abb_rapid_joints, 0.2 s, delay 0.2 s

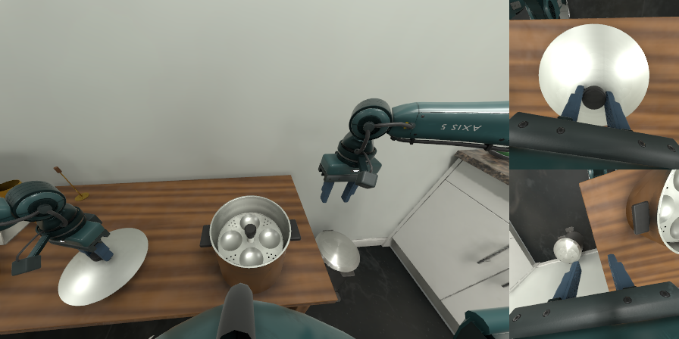R joints 120 55 -117 117 -76 80 -121, 402 -236 222, 1 1 -100, 4 100 1, 46. L joints 87 83 -101 117 -97 77 -159, 359 384 99, 0 0 -100, 24 97 0, 35. Torso joints 409. Base. Camera 116 -6 549, 79 -6 -62, -7 -100 0
T_ROB_R: MoveAbsJ [120.4,55.5,-117.4,116.9,-75.9,80.5,-121.5], vmax, fine, tool0;
T_ROB_R: g_MoveTo 45.5;
T_ROB_L: MoveAbsJ [86.8,82.7,-101.5,116.7,-97.1,77.2,-159.3], vmax, fine, tool0;
T_ROB_L: g_MoveTo 34.7;
Set_torso [408.6];
Set_base [0.0,0.0,0.0];

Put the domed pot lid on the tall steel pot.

T_ROB_R: MoveAbsJ [120.4,55.5,-117.5,116.9,-75.9,80.5,-121.5], vmax, fine, tool0;
T_ROB_L: MoveAbsJ [95.2,82.7,-91.2,119.4,-87.5,93.2,-157.3], vmax, fine, tool0;
T_ROB_L: g_MoveTo 0.9;
Set_base [0.0,0.2,0.0];
